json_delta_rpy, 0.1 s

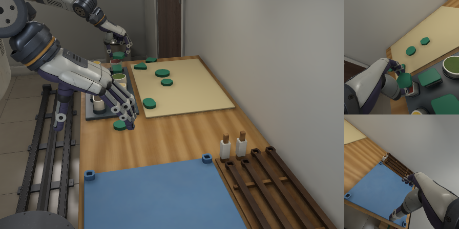R 371 -414 274, 0 0 -100, 100 0 0, 96, tips 15 -12 123, 21 106 124, 4 106 125, -13 107 122, -28 104 102. L 464 392 94, 0 0 -100, -100 -7 -1, 43, tips 15 -18 124, 25 -75 125, 6 -76 125, -10 -42 56, -22 -42 51. Base. Camera 397 -931 582, 18 84 -51, 98 -21 -1

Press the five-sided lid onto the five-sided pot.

{"left": {"position": {"x": -3.1, "y": 1.9, "z": -2.2}, "rotation": {"roll": -0.1, "pitch": 0.4, "yaw": -0.7}, "grip": 0.29}}
